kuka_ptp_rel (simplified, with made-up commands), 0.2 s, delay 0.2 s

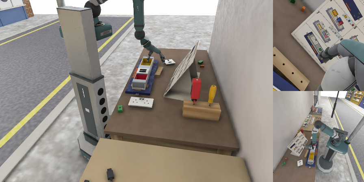R joints 66 50 129 -36 1, 256 -398 117, 1 0 -100, 40 -92 1, 96, tips 15 -12 123, 24 104 125, 7 106 125. Torso joints 865. Base. Camera -873 -1052 688, 67 50 -54, 58 -81 -3

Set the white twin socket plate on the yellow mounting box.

PTP_REL {A1 0.09, A2 -0.06, A3 0.13, A4 -0.09, A5 -0.05}
SET_base({forward 21.3, left -0.8, turn_left -4.98})
